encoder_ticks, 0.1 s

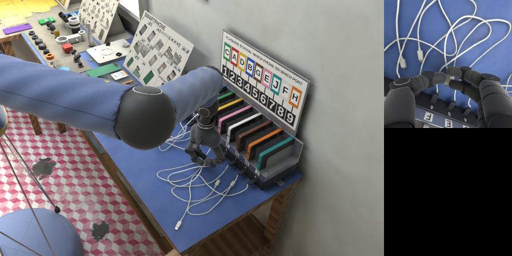R joints 98 63 -119 102 -66 -2 15, 694 -509 42, 3 1 -100, -38 92 0, 2, tips 0 -15 159, 15 7 161, -15 13 161. Torso joints 707. Base. Camera 108 -1206 1001, 45 60 -66, 81 -59 1
3168,2770,690,3214,1292,2028,2220,2,0,-15,159,15,7,161,-15,13,161,707,0,0,2048

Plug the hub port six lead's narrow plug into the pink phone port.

3176,2764,695,3220,1286,2032,2301,0,0,-9,155,15,2,158,-15,7,158,705,0,0,2048
